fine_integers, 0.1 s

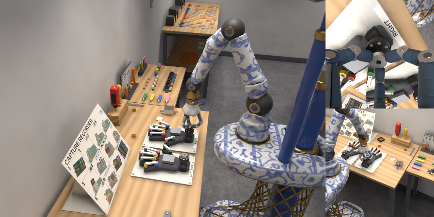R 357 -109 101, 0 0 -100, -37 93 0, 21, tips 0 -20 132, 15 9 132, -16 9 132. Base. Camera 289 1164 1013, 14 -83 -54, -98 -18 3
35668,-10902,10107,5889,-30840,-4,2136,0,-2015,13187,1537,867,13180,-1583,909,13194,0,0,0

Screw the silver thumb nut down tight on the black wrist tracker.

35675,-10894,9485,5876,-30849,-2,649,0,-708,12444,-70,-211,11880,112,-275,11797,7,-3,0
